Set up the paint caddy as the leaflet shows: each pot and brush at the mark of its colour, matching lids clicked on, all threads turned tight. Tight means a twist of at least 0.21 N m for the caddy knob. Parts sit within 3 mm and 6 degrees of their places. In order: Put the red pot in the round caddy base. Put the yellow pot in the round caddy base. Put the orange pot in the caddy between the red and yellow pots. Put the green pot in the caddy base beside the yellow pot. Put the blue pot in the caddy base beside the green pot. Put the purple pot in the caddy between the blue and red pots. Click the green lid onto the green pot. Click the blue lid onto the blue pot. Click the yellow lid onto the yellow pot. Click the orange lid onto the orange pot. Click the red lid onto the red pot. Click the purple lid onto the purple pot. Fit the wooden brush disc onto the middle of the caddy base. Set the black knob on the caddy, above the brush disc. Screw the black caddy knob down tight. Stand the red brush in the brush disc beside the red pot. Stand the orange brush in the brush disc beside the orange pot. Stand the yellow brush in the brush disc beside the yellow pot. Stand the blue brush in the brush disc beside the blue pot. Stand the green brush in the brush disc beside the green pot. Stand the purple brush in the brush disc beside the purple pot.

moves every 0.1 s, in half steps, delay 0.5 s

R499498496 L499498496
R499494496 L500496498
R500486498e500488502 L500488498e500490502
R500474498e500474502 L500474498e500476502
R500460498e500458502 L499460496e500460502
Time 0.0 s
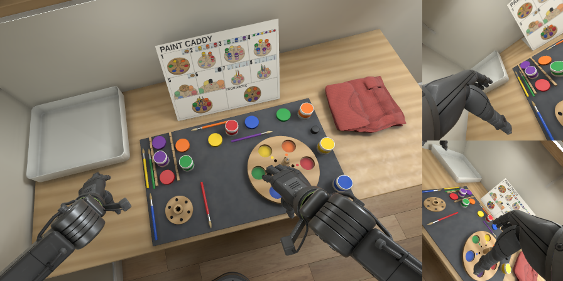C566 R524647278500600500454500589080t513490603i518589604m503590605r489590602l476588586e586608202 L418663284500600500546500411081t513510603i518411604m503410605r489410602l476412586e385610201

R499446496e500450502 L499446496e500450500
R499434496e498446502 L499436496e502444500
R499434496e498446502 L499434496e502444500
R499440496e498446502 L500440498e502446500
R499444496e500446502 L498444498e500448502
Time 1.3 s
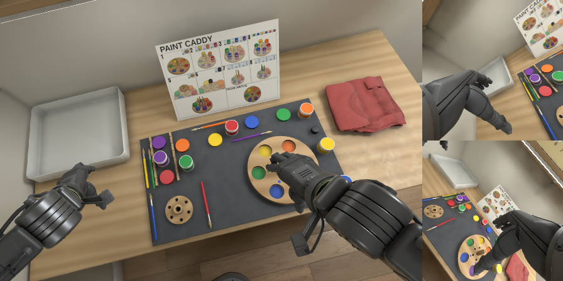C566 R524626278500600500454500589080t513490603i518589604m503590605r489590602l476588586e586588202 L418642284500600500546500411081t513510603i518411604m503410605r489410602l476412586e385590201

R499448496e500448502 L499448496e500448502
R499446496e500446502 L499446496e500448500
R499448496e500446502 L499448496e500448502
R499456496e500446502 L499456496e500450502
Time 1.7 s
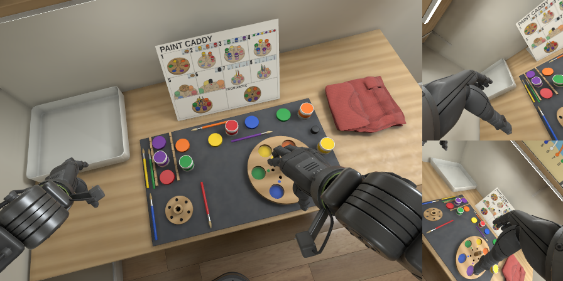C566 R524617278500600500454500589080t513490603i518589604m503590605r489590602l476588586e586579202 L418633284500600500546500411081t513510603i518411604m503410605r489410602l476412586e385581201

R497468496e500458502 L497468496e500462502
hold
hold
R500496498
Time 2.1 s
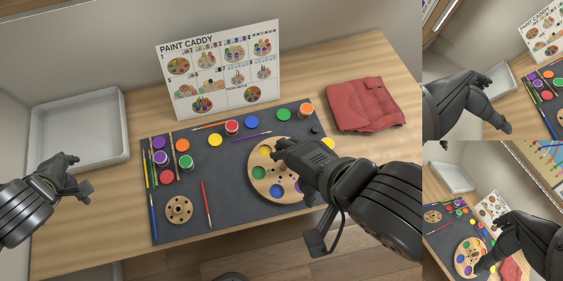C566 R524608278500600500454500589080t513490603i518589604m503590605r489590602l476588586e586570202 L418624284500600500546500411081t513510603i518411604m503410605r489410602l476412586e385572201

hold
hold
hold
B501498499
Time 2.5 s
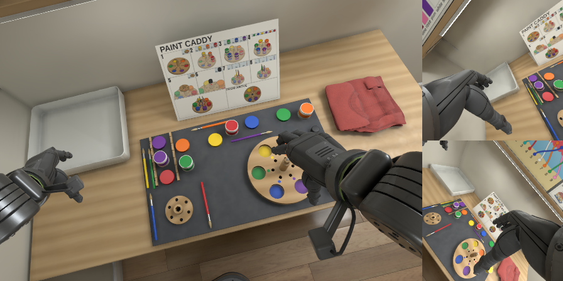C566 R524603278500600500454500589080t513490603i518589604m503590605r489590602l476588586e586563202 L418618284500600500546500411081t513510603i518411604m503410605r489410602l476412586e385565201

B503492496
B506483492
B509473488
R509502504 B511464484
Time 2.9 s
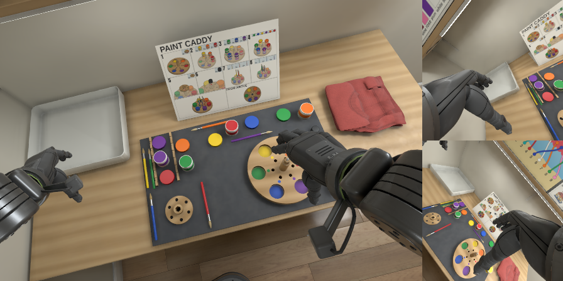C566 R524603279500600500454500589080t513490603i518589604m503590605r489590602l476588586e586563202 L418618284500600500546500411081t513510603i518411604m503410605r489410602l476412586e384565201

B514457481
L508498500 B516452478
B517447476
B518443475
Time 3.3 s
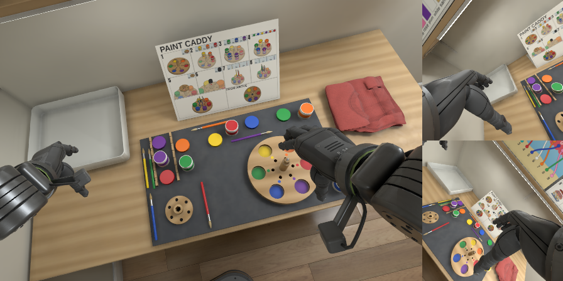C566 R529602281500600500456500590080t513490603i518589604m503590605r489590602l476588586e589563204 L423618288501600500544500410081t513510603i518411604m503410605r489410602l476412586e388565205

B519441474
B519441473
B519441473
B518444475
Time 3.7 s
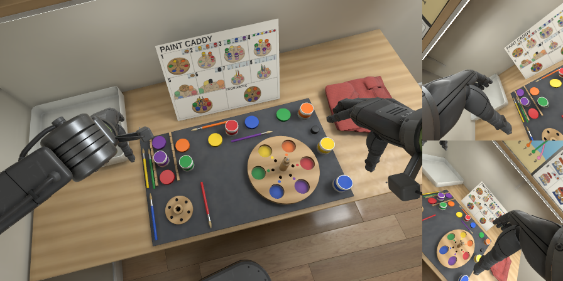C566 R552602293500600500461500592080t513490603i518589604m503590605r489590602l476588586e605563211 L447618307500600500539500408081t513510603i518411604m503410605r489410602l476412586e404565224

B516448477
B515453479
B513460481
B511468485
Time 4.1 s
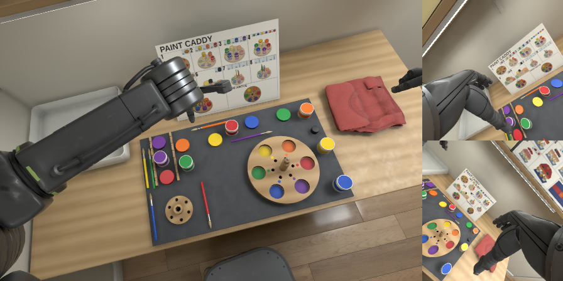C566 R582602306500600500469500595080t513490603i518589604m503590605r489590602l476588586e628563220 L479618328500600499531500405081t513510603i518411604m503410605r489410602l476412586e429565248

B508476489
B505485493
B502494497
hold
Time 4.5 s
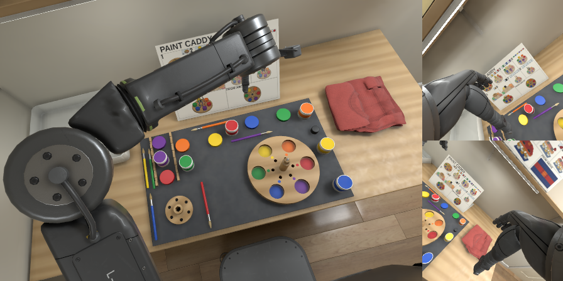C566 R609602314500600500476500597080t513490603i518589604m503590605r489590602l476588586e650563226 L507618344500600500525500403081t513510603i518411604m503410605r489410602l476412586e453565269

hold
hold
hold
hold
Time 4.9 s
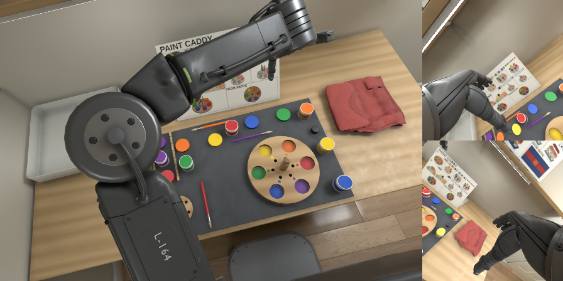C566 R621603318500600500478500598080t513490603i518589604m503590605r489590602l476588586e660563228 L520618350500600499522499402081t513510603i518411604m503410605r489410602l476412586e465565278

hold
hold
hold
E508502
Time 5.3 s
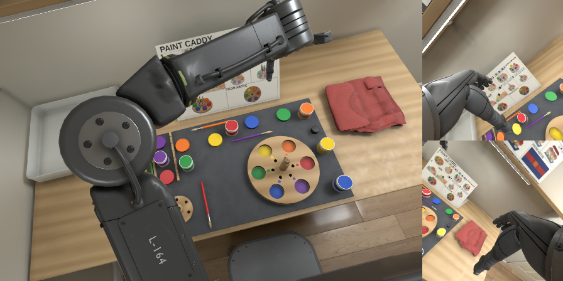C566 R620602317500600500478500598080t513490603i518589604m503590605r489590602l476588586e660563228 L519618350500600500522500402081t513510603i518411604m503410605r489410602l476412586e465565278

E532508
E565516
E596523
E612527
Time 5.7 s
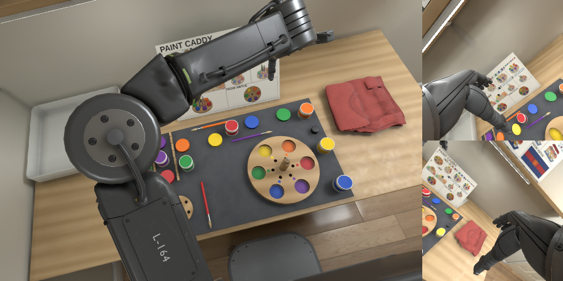C566 R620602317500600500478500598080t513490603i518589604m503590605r489590602l476588586e660563228 L519618350500600500522500402081t513510603i518411604m503410605r489410602l476412586e466565278

R497498497 E610526
E588521
E554513
hold
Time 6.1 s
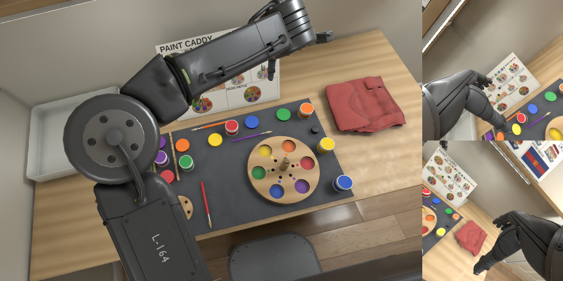C566 R620602317500600500478500598080t513490603i518589604m503590605r489590602l476588586e660563228 L519618350500600500522500402081t513510603i518411604m503410605r489410602l476412586e466565278

hold
hold
hold
hold
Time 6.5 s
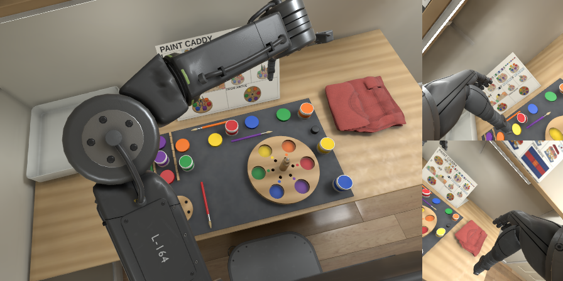C566 R620602317500600500478500598080t513490603i518589604m503590605r489590602l476588586e660563228 L519618350500600500522500402081t513510603i518411604m503410605r489410602l476412586e466565278

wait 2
Lr500502500
Li501500500m501500500r500521501l501508504
Li502500500r501546487l503534504
Lm502500500r502549465l506552486
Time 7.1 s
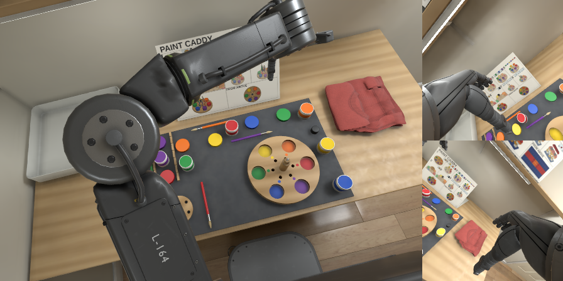C566 R620602317500600500478500598080t513490603i518589604m503590605r489590602l476588586e660563228 L519618350500600500522500402081t513510603i518411604m503410605r489410602l476412586e466565278

Lr502531455l505542464
Ll502519464
Ll501503480
Lr500500496l500500495
Ll501500498
Rr500498500
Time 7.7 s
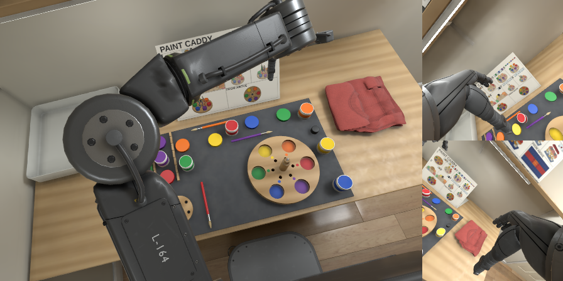C566 R620602317500600500478500598080t513490603i518589604m503590605r489590602l476588586e660563228 L519618350500600500522500402081t513510603i519411604m505410605r490457587l479449589e466565278

Ri501500500m501500500r500479500l501492504 Ll500500498
Ri502500500r501454487l503466504
Rm502500500r502451465l506448486
Rr502469455l505458463 Ll500499499
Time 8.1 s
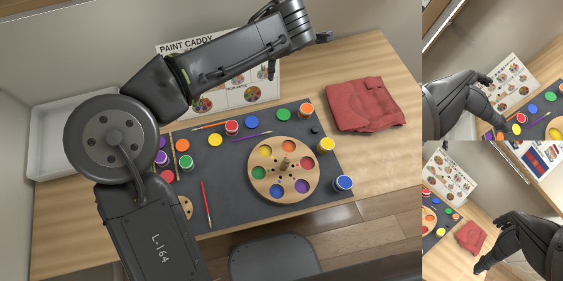C566 R620602317500600500478500598080t513490603i518589604m503590605r489590602l476588586e660563228 L519618350500600500522500402081t513511603i520411604m506410605r492466556l482468553e466565278

Rr501491471l502481464
Rr500499488l500498479
Rr500500496
R497502497r500500498 L498502498t500497501i500506501m500503500
R492514500500496500500r500500499l501500498 L494514499500502500500t500491501i500508501m500509500
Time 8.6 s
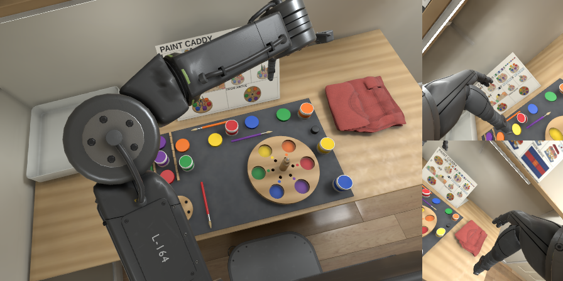C566 R620602317500600500478500598080t513490603i519589604m505590605r490543587l480551589e660563228 L519618350500600500522500402081t513511603i520411604m506410605r492466555l482468551e466565278

R483530502500490500500 L490532498500506500500t500492501m500505500
R474554507500480500500 L484556500500512500500i500504500m500505500
R463576510500472500500 L477580501500516500500t500495501i500503500m500503500
R458592515500462500500 L470602504500522498500t500482501i500510501m500510500r500500498l500500498e465550509
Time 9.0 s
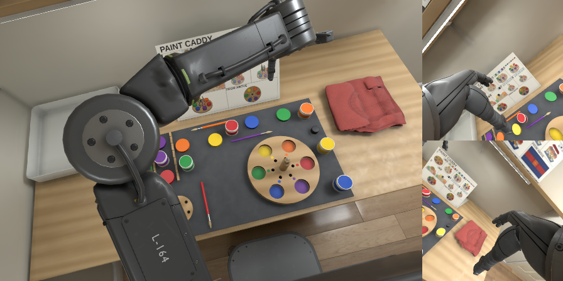C566 R620602317500600500478500598080t513489603i520589604m505590605r491534557l482532552e660563228 L519618350500600500522500402081t513511603i520411604m506410605r492466555l482467550e466565278

R453598516500456500500 L466616505500528498500t500497500i500502500m500502500r500500501l501500500e461560508
R454598514502454500500 L464624504500532498500t500490500i500505501m500505500r500500499l500500499e460566505
R454596512502452500500 L463628502500536500500t500509499i500495499m500497500r500500501l500500501e464572506
R456592513502452500500 L463628502502538500500e468574505
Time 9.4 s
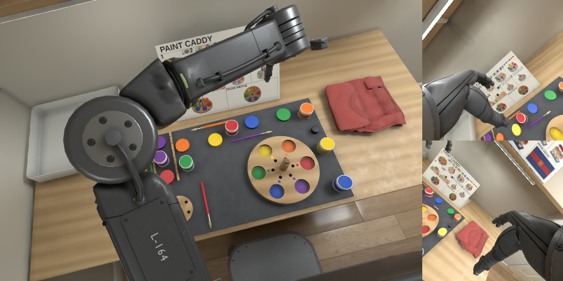C566 R618607318500600500473500596080t513489603i520589604m505590605r491534556l482533550e662564230 L518623350500600500519500402071t513502605i520420605m505417605r492466555l482467550e464568279

R458590513500452500500 L463628502502538500500e472576504
R458590513500452500500 L464630504500538498500e477582503
R458592513502452500500 L464630504500536498500e487580505
R456594513502452500500 L464630504500536498500e496578507
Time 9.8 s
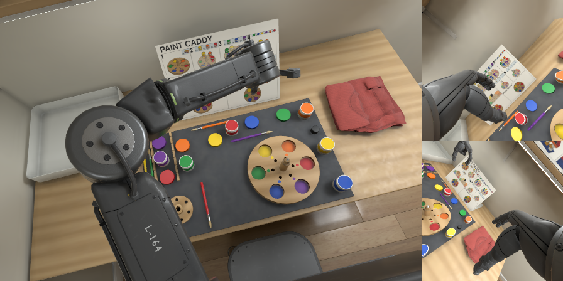C566 R611624321500600499451501587080t513489603i520589604m505590605r491534556l482532550e666572241 L513642351500600499504499400056t513493605i520425606m505423605r492466555l482467549e458577280

R456594513502454500500 L467626503502534498500
R456594513500456500500 L469618501502530500500e503584503
R456592513500460500500 L473606502502524500500e508582502
R461582512502468500500 L479588502502516500500
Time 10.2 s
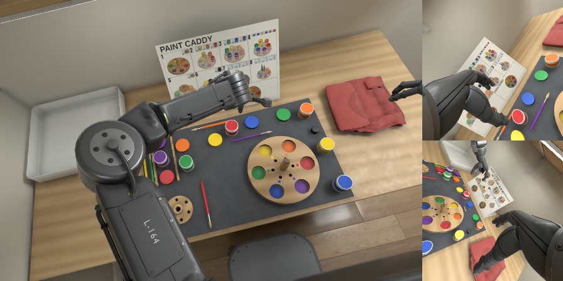C566 R604640324500600499428500570080t513489603i520589604m505590605r491534556l482532550e669585253 L507664352500600499481499402067t513500605i520421605m505421605r492466555l482467550e453590281

R467568509502476498500 L487572501502512498500
R476548505502486498500 L492550498e509550498
R483532502500492498500 L497534497e505540495
R490516500500496500500 L497518497e503526497
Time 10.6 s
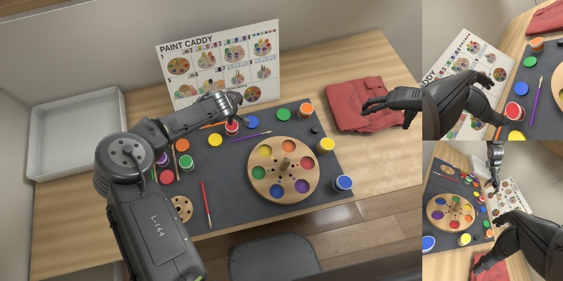C566 R597656327500600500412500547080t513489603i520589604m505590605r491534556l482532550e668605264 L502686353500600499461499408067t513501605i520421605m505421605r492466555l482467550e452603282

Le502516498
hold
hold
hold
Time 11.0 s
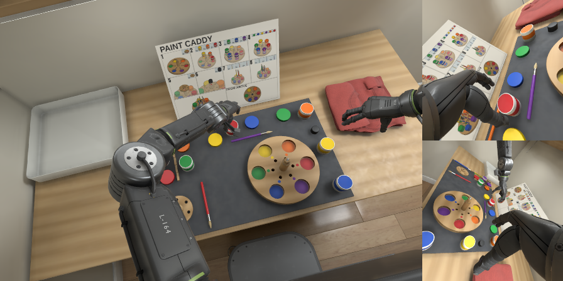C566 R591669329500600500405500532080t513489603i520589604m505590605r491534556l482532550e664621269 L499700354500600500453500412067t513501605i520421605m505421605r492466555l482467550e454614282

hold
hold
L499496494
R499496496
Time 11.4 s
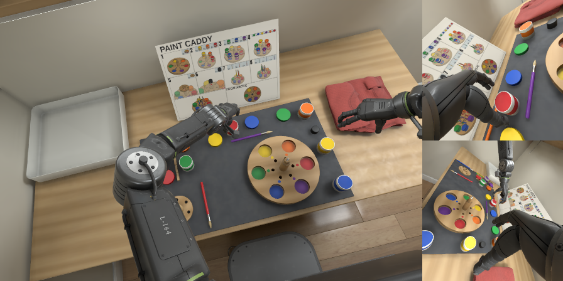C566 R590671330500600500405500530080t513489603i520589604m505590605r491534556l482532550e663623270 L499702354501600500453500412067t513501605i520421605m505421605r492466555l482467550e454617281

hold
L499498496
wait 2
L502512498500500502500t500497500i500505500m500503500
L504528501t500496500i500507500m500505500
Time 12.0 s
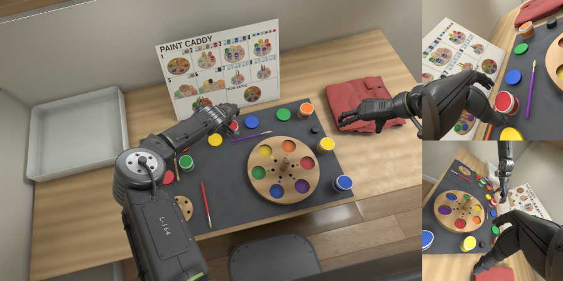C566 R590671330500600500405500530080t513489603i520589604m505590605r491534556l482532550e663623270 L499702354501600500453500412067t513501605i520421605m505421605r492466555l482467550e453617281

L504540501t500496500i500506500m500505500
L502542500t500496500i500506500m500505500
L500536498t500496500i500506500m500505500
L498526498t500496500i500506500m500505500
Lt500496500i500502500m500505500
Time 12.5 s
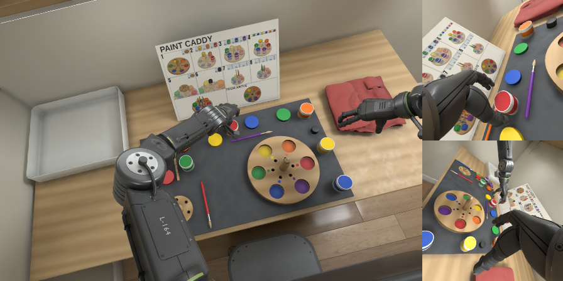C566 R590671329500600500405500530080t513489603i520589604m505590605r491534556l482532550e663623270 L499703354500600500453500412063t513499605i520424605m505423605r492466555l482467550e454617281

Lt500496500i500499500m500505500
Lt500496500m500505500
Lt500496500m500502500
Li500502500
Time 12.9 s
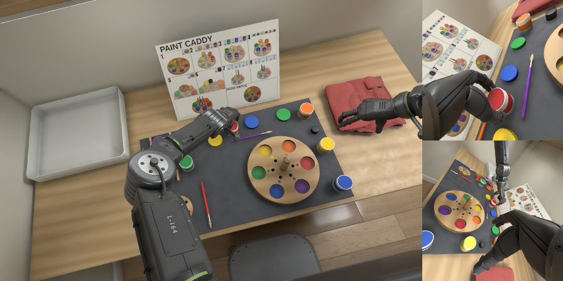C566 R590671329500600500405500530080t513489603i520589604m505590605r491534556l482532550e663623270 L499710355500600500453500412051t513494605i520431605m505429605r492466555l482467550e457622282

Lt500490499i500506500m500505499r500500498l500500499
Lt501484498i500509500m500508498l501500498
Lt501482497i499508499m500510497r500500497
L501492496t501481497i499509499m500511497l501500498
L501478496i499509499r500500498l500500498
L515462495r500500498l500500498e496472507
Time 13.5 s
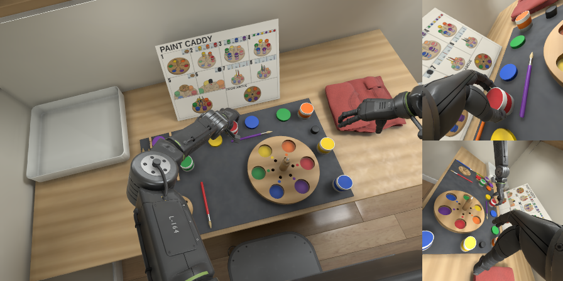C566 R590671329500600500405500530080t513489603i520589604m505590605r491534556l482532550e663623270 L499711355500600500453500412045t513490605i520433605m505433606r492466555l482467550e458624282

L541450491500502500500r500500498l500500498
L572450487500504500500
L602460484500506500500r500500498l500499498
L622470478500508500500
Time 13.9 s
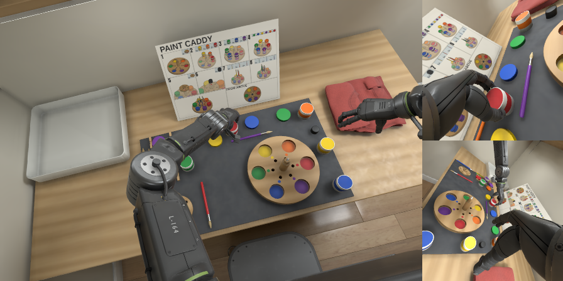C566 R590671329500600500405500530080t513489603i520589604m505590605r491534556l482532550e663623270 L499711355500600500453500411042t513489605i520435605m506435605r492466552l483467548e458624282

L629478473500510500500e558502525
L629482465500510498500r500499499l500499499e557504521
L625484454500510498500e555506518
L618484438500510498500
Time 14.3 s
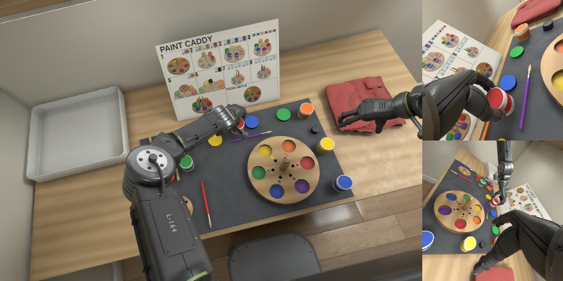C566 R590671329500600500405500530080t513489603i520589604m505590605r491534556l482532550e663623270 L507704354499600500452500412042t513489605i520435605m506435605r492467550l482467545e458619283

L611484424500510500500
L601486412500510500500r499499499l500500499
L593486404500510498500e530514505
L583492402500508498500e528516502
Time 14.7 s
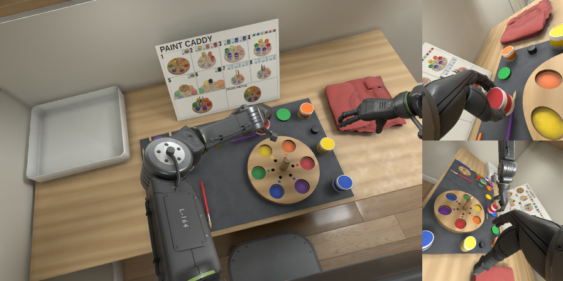C566 R590671330500600500405500530080t513489603i520589604m505590605r491534556l482532550e663623270 L529700349500600500448500415042t513489605i520435605m506435605r492466548l482465544e466619287

L574498406500506498500
L560508421500506500500
L544522438
L528530459
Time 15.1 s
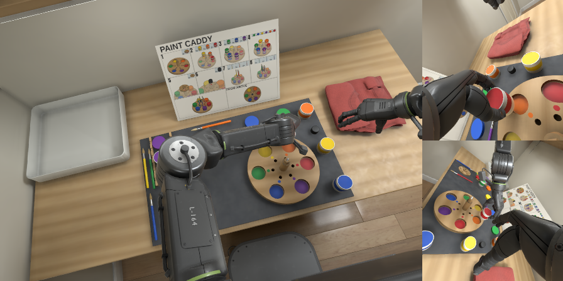C566 R590671329500600500405500530080t513489603i520589604m505590605r491534556l482532550e663623270 L548698337499600500443499418042t513489605i520435605m506435605r491465548l482465543e473621288

L513530476
L504522491
L499512496
hold
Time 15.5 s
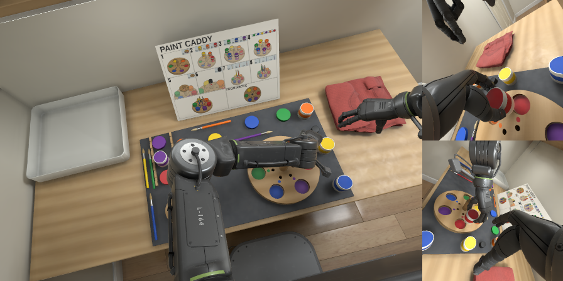C566 R590671329500600500405500530080t513489603i520589604m505590605r491534556l482532550e663622270 L561698322500600500440500420042t513489605i520435605m506435605r491465547l482465543e477625288

hold
hold
hold
hold
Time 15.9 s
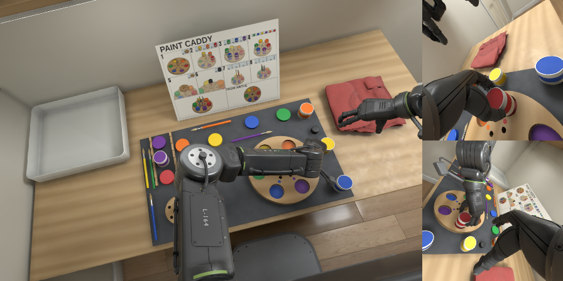C566 R590671329500600500405500530080t513489603i520589604m505590605r491534556l482532550e663623270 L564703318500600500439500421042t513489605i520435605m506435605r491465547l482465543e480629287

L498500500497500497500
L498504502495500495500
L498508502495500495500
L498512500
L498514498
L498516498
L498516498
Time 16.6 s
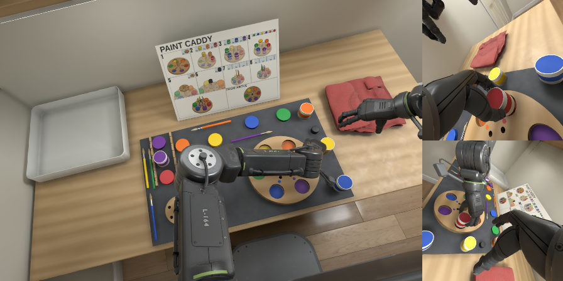C566 R590671329500600500405500530080t513489603i520589604m505590605r491534556l482532550e663623270 L563704318500600499439500421042t513489605i520435605m506435605r491465547l482465543e480630287

L498514498e508504500
hold
hold
hold
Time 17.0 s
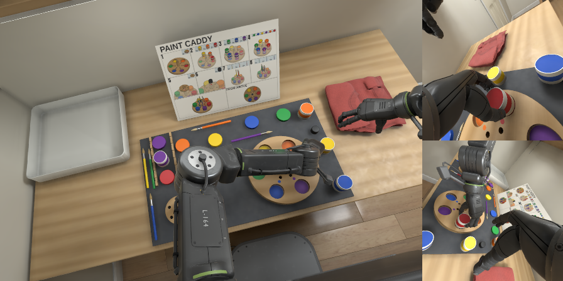C566 R590671329500600500405500530080t513489603i520589604m505590605r491534556l482532550e663623270 L563706319502600497439499421042t513489605i520435605m506435605r491465547l482465543e480631286

hold
Rt500505501i500492501m500494500 Lt501490499i500505499m500505499
Rt500510501m500490500 Lt500499500i500501500m500501500
Rt500508501i500494500m500495500 L500496498t500501500i500499500m500499500
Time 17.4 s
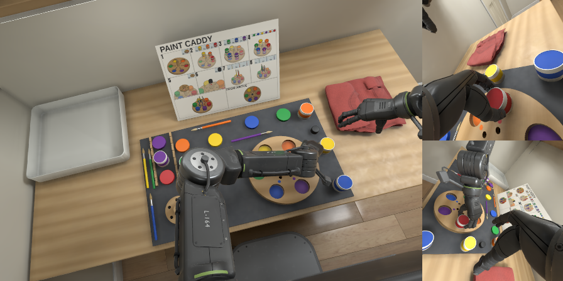C566 R590671329500600500405500530080t513489603i520589604m505590605r491534556l482532550e663622270 L563709319502600497439499421042t513489605i520435605m506435605r491465547l482465543e481632286

R498500498t500505500i500497500m500495500 L500494498t500501500i500498500m500498500
R494510499500502500500t500509501i500495501m500495500r500500499 L498480498t500501500i500497500m500498500
R490522500500504500500t500501500i500499500m500498500 L498464498t500502500i500497500m500497500
R481542502500508500500 L495440497t500507500i500491500m500492500r500501503l500501503
R476558507502510500500m500501500 L487418495500502500500m500492500
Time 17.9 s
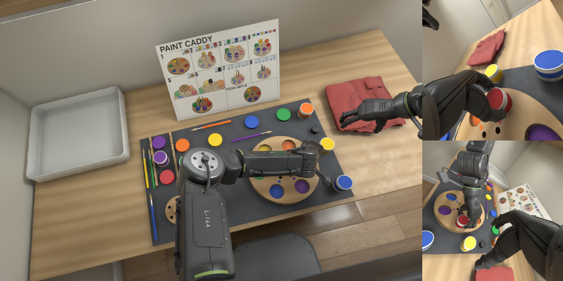C566 R590671329500600500405500530072t513497604i520581605m505582605r491534556l482532550e663623270 L563709319502600497439499421044t513490605i520435605m506434605r491465547l482465543e481632286

R470576508502514500500 L465402492500504500500t500504500r501502504l501502503e450432512
R465588509500518498500 L439398489r500500505l501501504e429420505
R468588507500518498500 L412410482500506500500r500500504e410418492
R472584506502516498500 L392426480500506502500
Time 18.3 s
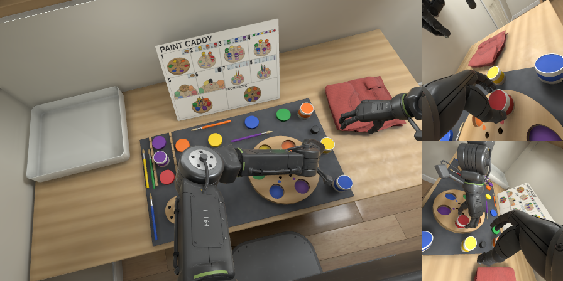C566 R589674330500600500405500531063t513502605i520578606m505579605r491534555l482532550e662624270 L564705319502600497439499421049t513492605i520431606m506431605r491465547l481465543e480631287

R479572502502512500500 L376448477500506502500r500500502l500500501
R485558501502510500500 L368464475500506502500l500500501
R492542498 L364476474500506502500e388456434
R496528499 L362482474500508502500e394454425
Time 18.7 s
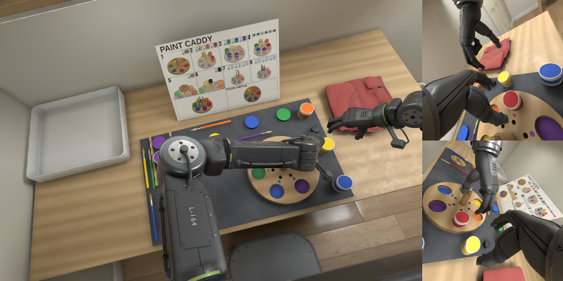C566 R584687332500600499408500540066t513500605i520579605m505579605r491534555l482532550e658632272 L557689318502600498438500422061t513498605i520424605m506424605r492466553l482467548e473621288

L362482476500508502500e401450419
R500506498e495504503 L362484476500508500500e409448410
L364484474500506500500
L364484474500506500500e426454400
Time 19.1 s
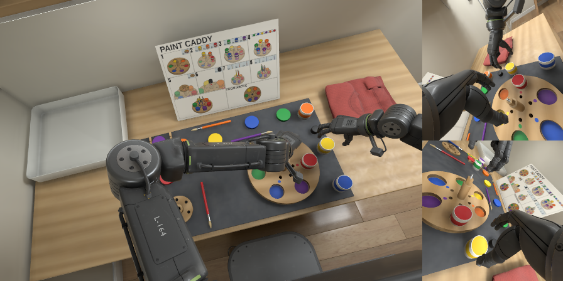C566 R581699332500600500411500546066t513500605i520579605m505579605r491534555l482532550e654640272 L536680314502600498435500424061t513498605i520424605m506424605r492466555l482467550e454611282

L364484474500506502500e432478391
L364484476500506502500e435498379
L364486476500506502500e444516375
L364486476500506502500e455522377
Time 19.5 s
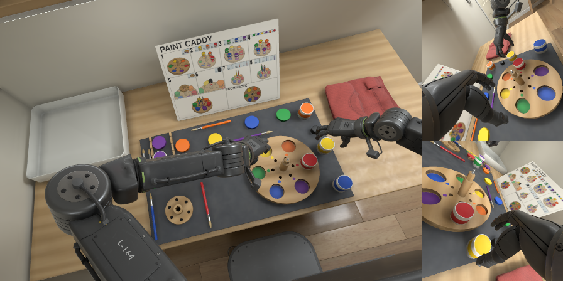C566 R581702333500600500412500547066t513500605i520579605m505579605r491534555l482532550e653642272 L513677310501600499431500427061t513498605i520424605m506424605r492466556l482467550e436603269

L372486478
L384486478500504500500
L402488482500504500500
L420492484
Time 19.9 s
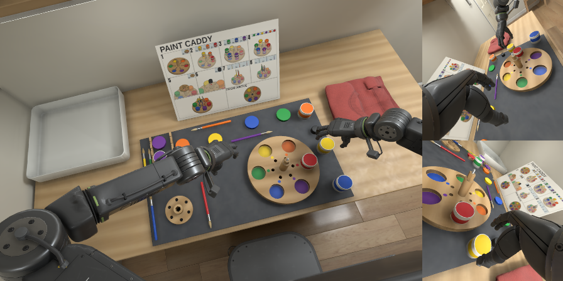C566 R581702332500600500412500547066t513500605i520579605m505579605r491534555l482532550e653642271 L490675306501600500429500430061t513498605i520424605m506424605r492466556l482467550e423598250

L441494489
L461496491
L477498495
L491498496
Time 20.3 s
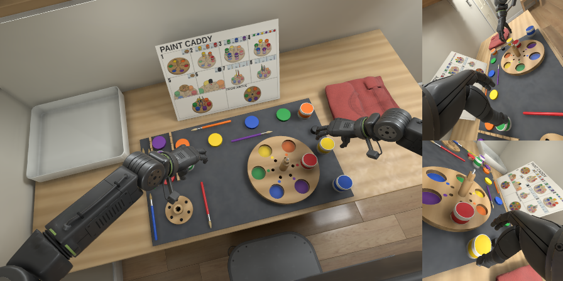C566 R581702332500600500412500547066t513500605i520579605m505579605r491534555l482532550e653642272 L469672303501600500427500432061t513498605i520424605m506424605r492466556l482467550e417601230

hold
hold
hold
hold
